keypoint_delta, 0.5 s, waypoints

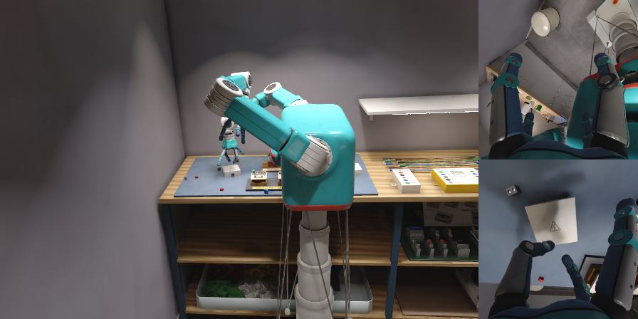R -96 763 1909, 3 100 -3, 72 -4 -69, 20, tips 0 -17 123, 94 0 110, 0 17 123, -95 0 109. L -25 438 1320, -6 87 -49, 10 50 86, 126, tips 0 73 123, 73 0 123, 0 -73 123, -73 0 123. Base. Camera 864, -3 37 93, 100 7 0

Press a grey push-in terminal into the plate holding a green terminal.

R423517577506499520485502494t500500500i502500499m500500500r500500500 L500500500499500500499500500 B500500500
